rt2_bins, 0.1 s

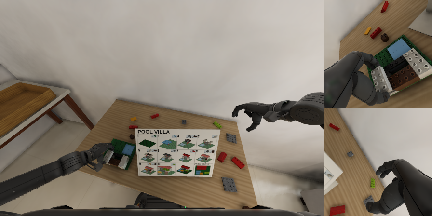R 367 -372 313, 0 0 -100, 97 26 0, 68, tips 15 5 124, 23 89 125, 6 89 125, -10 40 66, -21 39 59. L 298 321 64, 0 0 -100, -97 26 0, 58, tips 16 -10 124, 24 -83 125, 6 -83 125, -10 -43 56, -22 -42 51. Base. Head 0 47. Camera 70 0 724, 68 0 -73, 0 -100 0

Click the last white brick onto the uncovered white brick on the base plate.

0 128 128 128 128 128 128 73 128 128 128 128 128 128 128 128 128 128 128 128 128 128 128 128 128 126 128 128 128 140 128 128 128 128 128 128 128 128 128 128 128 128 128 128 128 128 128 128 128 128
